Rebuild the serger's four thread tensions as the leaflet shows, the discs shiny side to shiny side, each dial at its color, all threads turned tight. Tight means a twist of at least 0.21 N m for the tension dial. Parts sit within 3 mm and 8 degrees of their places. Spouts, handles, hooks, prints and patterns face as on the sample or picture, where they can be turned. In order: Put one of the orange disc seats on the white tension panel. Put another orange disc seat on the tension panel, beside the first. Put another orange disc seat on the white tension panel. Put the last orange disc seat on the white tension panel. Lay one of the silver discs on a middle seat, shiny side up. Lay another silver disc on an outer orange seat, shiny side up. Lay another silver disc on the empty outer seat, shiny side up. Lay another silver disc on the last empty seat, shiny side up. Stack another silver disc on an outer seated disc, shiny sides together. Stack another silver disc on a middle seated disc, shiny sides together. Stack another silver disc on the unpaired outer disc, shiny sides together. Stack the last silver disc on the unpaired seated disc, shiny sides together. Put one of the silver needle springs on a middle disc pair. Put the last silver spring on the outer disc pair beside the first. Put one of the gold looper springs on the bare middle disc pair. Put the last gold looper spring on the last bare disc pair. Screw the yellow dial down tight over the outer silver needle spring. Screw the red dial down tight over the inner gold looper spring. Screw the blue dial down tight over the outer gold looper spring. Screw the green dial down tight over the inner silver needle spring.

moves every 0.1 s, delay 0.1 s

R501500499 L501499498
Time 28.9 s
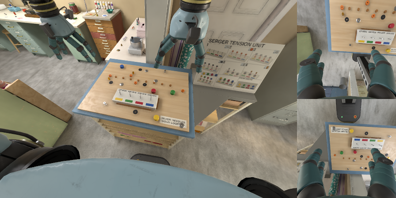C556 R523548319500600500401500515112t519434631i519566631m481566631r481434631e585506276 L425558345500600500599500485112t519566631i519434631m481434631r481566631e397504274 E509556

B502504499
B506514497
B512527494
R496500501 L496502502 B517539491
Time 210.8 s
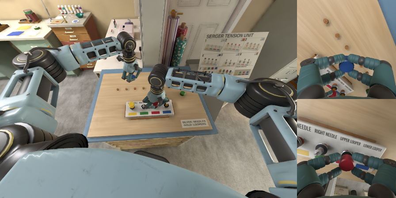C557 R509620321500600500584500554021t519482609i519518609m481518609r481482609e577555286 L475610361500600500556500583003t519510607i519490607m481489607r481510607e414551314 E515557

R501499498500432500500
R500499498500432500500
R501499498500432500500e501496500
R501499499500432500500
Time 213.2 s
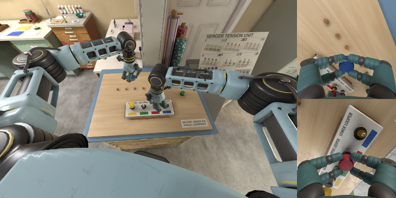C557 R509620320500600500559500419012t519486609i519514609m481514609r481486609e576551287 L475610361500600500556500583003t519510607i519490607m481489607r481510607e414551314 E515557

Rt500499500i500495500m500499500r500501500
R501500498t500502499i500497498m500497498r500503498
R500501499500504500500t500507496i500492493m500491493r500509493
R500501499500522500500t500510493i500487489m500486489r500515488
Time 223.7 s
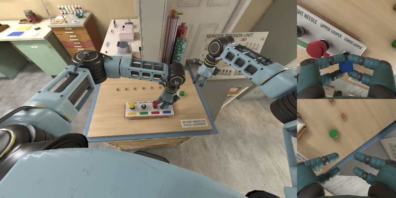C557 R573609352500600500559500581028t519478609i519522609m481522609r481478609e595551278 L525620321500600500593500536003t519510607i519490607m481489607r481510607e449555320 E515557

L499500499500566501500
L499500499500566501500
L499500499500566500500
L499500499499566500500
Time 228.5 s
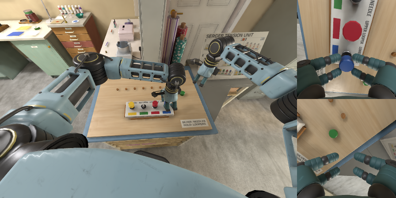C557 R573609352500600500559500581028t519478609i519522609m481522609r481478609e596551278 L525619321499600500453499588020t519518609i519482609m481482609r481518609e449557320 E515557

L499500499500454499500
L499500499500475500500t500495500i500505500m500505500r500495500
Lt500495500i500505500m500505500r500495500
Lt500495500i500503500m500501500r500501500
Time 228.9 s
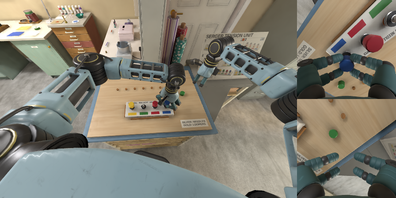C557 R573609352500600500559500581028t519478609i519522609m481522609r481478609e596550278 L525620321499600500421500561009t519513610i519487609m481487609r481513609e449557320 E515557

L499501499t500497497i500505496m500505496r500495496
L499501499500504500500t500494493i500510491m500511491r500489491
L500501499500523500500t500494494i500510492
L500500499500545500500t500495496i500508494m500509493r500491494
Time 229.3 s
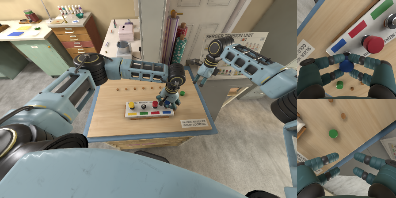C557 R573609352500600500559500581028t519478609i519522609m481522609r481478609e595550278 L525620321499600500423500564004t519510607i519490607m481489608r481511607e449557320 E515557

L500499499500561500500t500496497i500507495m500509494r500492495
L500499499500567500500t500495497i500509494m500510493r500490494
L500499499500568500500t500494495i500510492m500512491r500489492
L500499499499568500500t500493495i500511491m500513490r500487491
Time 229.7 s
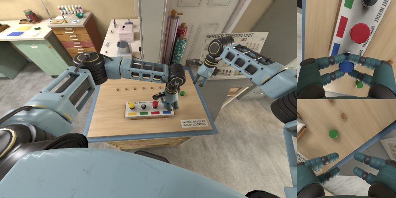C557 R573609352500600500559500581028t519478609i519522609m481522609r481478609e596550278 L525620321500600500494500600004t519510607i519490607m481489607r481511607e449556320 E515557

L500499499499568500500
L500499499499568501500
L500499499500568500500
L500499499500568500500
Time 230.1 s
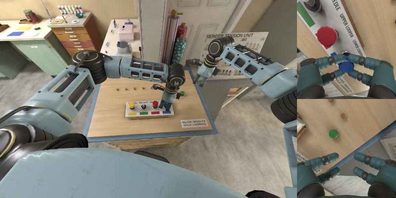C557 R573609352500600500559500581028t519478609i519522609m481522609r481478609e596550278 L525620321500600500562501579003t519510607i519490607m481489608r481511607e449555320 E515557

L499499499500568500500
L499499499500569501500
L499499499500569501500
L499499499500568501500
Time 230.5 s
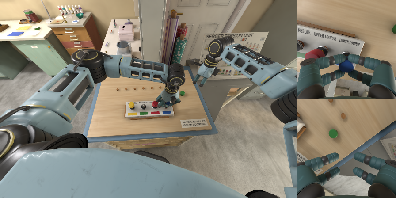C557 R573609352500600500559500581028t519478609i519522609m481522609r481478609e595550278 L525620321500600500600500496003t519510607i519490607m481489608r481511607e449554320 E515557

L499499499500568500500
L499499499500568500500
L499499499500568500500
L499499499500568501500
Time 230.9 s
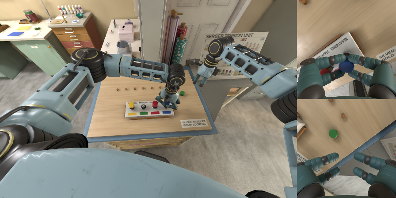C557 R573609352500600500559500581028t519478609i519522609m481522609r481478609e595550278 L525620321500600500565500424003t519510607i519490607m481489608r481511607e449553320 E515557

L499499499500568501500
L499499499500568500500
L499499499500568500500
L499499499500568500500
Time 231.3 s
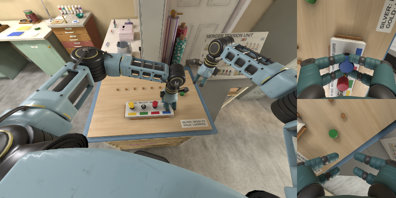C557 R573609352500600500559500581028t519478609i519522609m481522609r481478609e595550278 L525620321500600500498500400003t519510607i519490607m481489608r481511607e449553320 E515557

L499499499500568501500
L499499499500568500500
L499499499499568500500
L499499499499565500500t500495497i500509494m500511492r500490493
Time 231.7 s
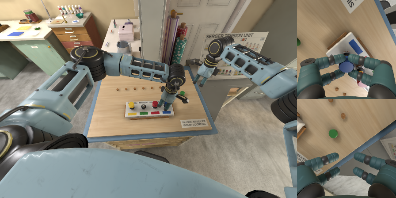C557 R573609352500600500559500581028t519478609i519522609m481522609r481478609e595550278 L525620321500600500425500434003t519510607i519491607m481489608r481511607e449552320 E515557

L499499499500546500500t500498499i500503498m500504498r500497498
L499499499500525500500t500501500i500499500m500499500r500501500
Lt500503500i500497500m500497500r500503500
L499500499t500505500i500495500m500495500r500505500
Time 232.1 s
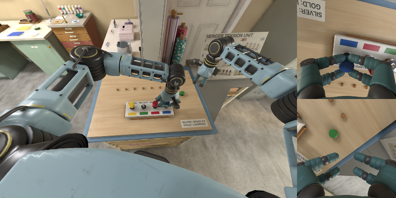C557 R573609352500600500559500581028t519478609i519522609m481522609r481478609e595550278 L525620321500600500402499481007t519512608i519488608m481487608r481513608e450552320 E515557

Lt500506500i500494500m500494500r500506500
Lt500506501i500493501m500494501r500506501
Lt500503501i500496501m500497501r500503501
L499499499500496500500m500499500r500500501
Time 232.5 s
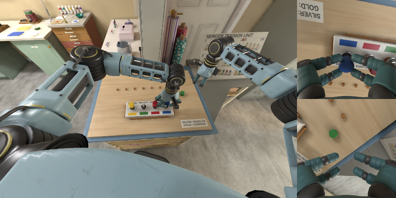C557 R573609352500600500559500581028t519478609i519522609m481522609r481478609e595550278 L525620321499600500402499481019t519518608i519482608m481482609r481518608e450552320 E515557

L499499499501477500500i500500501m500501500
L499499499501455500500
L499499499501439500500
L500499499500434499500
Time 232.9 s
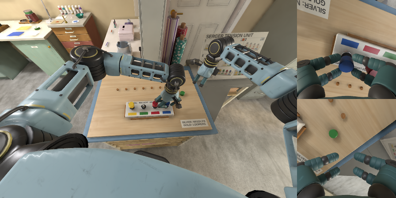C557 R573609352500600500559500581028t519478609i519522609m481522609r481478609e595550278 L525620321499600500419499441021t519518609i519482609m481482609r481518609e450552320 E515557

L500500500500432499500
L499500500501432499500
L499499499501432500500e501500500
L499499499501432500500
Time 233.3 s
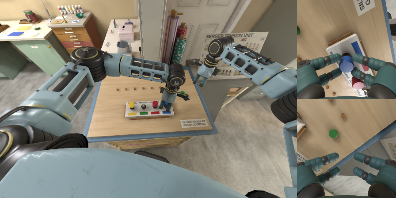C557 R573609352500600500559500581028t519478609i519522609m481522609r481478609e595550278 L525620321500600500479500402020t519518609i519482609m481482609r481518609e449553320 E515557

L500499499500432500500
L499499499500432499500
L499499499501432499500
L499500499501432500500
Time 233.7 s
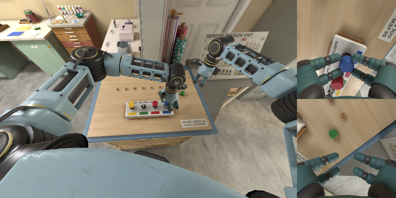C557 R573609352500600500559500581028t519478609i519522609m481522609r481478609e595550278 L525620321500600500566500425020t519518609i519482609m481482609r481518609e449553320 E515557

L499500499501432500500
L499499499500432500500
L499499499501432500500
L500499499501432500500
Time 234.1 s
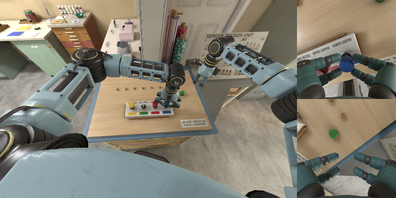C557 R573609352500600500559500581028t519478609i519522609m481522609r481478609e595550278 L525620321499600500599501488020t519518609i519482609m481482609r481518609e449554320 E515557

L500500499501432500500e501500500
L500499499500432499500
L499499499500432499500
L499499499500432500500
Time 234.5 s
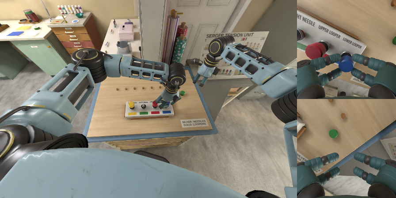C557 R573608352500600500559500581028t519478609i519522609m481522609r481478609e595550278 L525619321500600500569500573020t519518609i519482609m481482609r481518609e449554320 E515557

L499500499501432500500
L499500499501432500500
L499499499501432500500
L499499499500432500500
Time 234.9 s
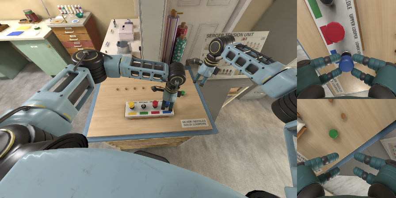C557 R573608352500600500559500581028t519478609i519522609m481522609r481478609e596550278 L525619321500600500503500600020t519518609i519482609m481482609r481518609e449555320 E515557

L500499499500432500500
L500499499500436499500t500495500i500505500m500505500r500495500
L499500499500454499500
L499500499500475500500t500495500i500505500m500505500r500495500
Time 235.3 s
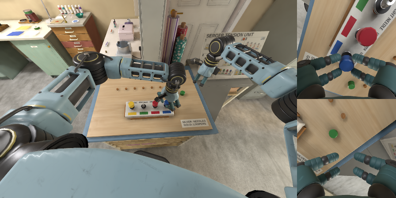C557 R573608352500600500559500581028t519478609i519522609m481522609r481478609e595550278 L525619321500600500426500567014t519515609i519485609m481485609r481515609e449557320 E515557

Lt500495500i500505500m500505500r500495500
Lt499500500i500501500m500501500r500499500
L499500499t500497497i500506495m500506495r500494495
L499501499501504500500t500493493i500511490m500511490r500489490
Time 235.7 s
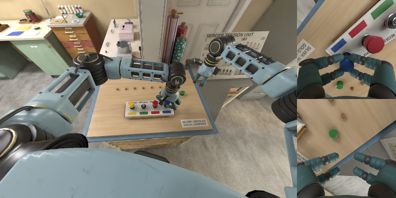C557 R573608352500600500559500581028t519478609i519522609m481522609r481478609e596550278 L525619321499600500421500561010t518513609i519487610m481487609r481512609e449557320 E515557

L499501499500523500500t500490492i500515487m500515487r500485487
L499500499500545500500t500492494i500513490m500513490r500487490
L499499499500561500500
L499499499500567500500
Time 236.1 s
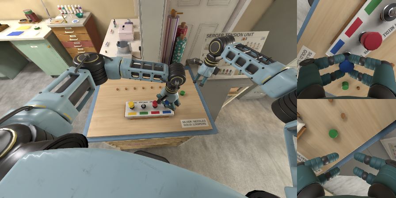C557 R573608352500600500559500581028t519478609i519522609m481522609r481478609e596550278 L525619321499600500445500584005t518511607i519489607m481490607r481511607e449557320 E515557

L499499499500568500500
L499499499499568500500
L499499499499568501500
L499499499500568501500
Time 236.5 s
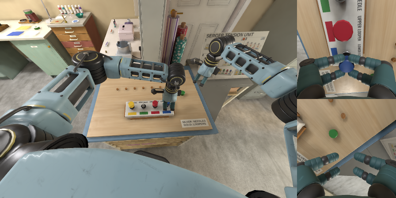C557 R573608352500600500559500581028t519478609i519522609m481522609r481478609e596550278 L525619321500600500535501594005t518511607i519489607m481490607r481511607e449556320 E515557

L499499499500568500500
L499499499500568500500
L499500499500568500500
L499500499500569500500
